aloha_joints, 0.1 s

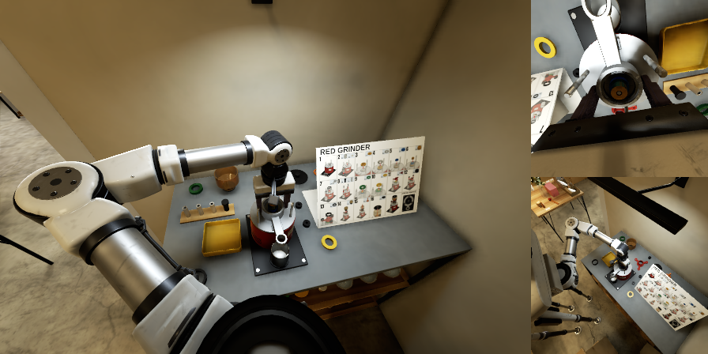R joints -66 106 88 127 77 82 -75, 623 6 152, 1 0 -100, -25 97 -1, 74. Torso joints 635. Base. Head 4 44. Camera 252 5 631, 72 5 -69, 6 -100 0
[-1.147, 1.842, 1.530, 2.213, 1.335, 1.434, -1.311, 0.67, 0.635, 0.000, 0.000, 0.000, 0.065, 0.761]

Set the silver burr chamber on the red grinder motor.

[-1.148, 1.841, 1.531, 2.214, 1.336, 1.433, -1.311, 0.78, 0.635, 0.000, 0.000, 0.000, 0.064, 0.762]
